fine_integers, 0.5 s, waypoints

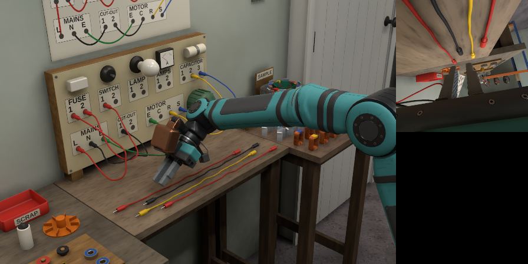R 832 -179 57, 32 73 -60, -92 40 -1, 16. Base. Camera 294 852 723, 34 -84 -41, -93 -37 -3
83186,-17902,5704,-12625,19076,6183,1615,0,0,0

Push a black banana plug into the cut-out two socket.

84294,-15286,1751,-12658,19170,6234,1615,16,-7,-2
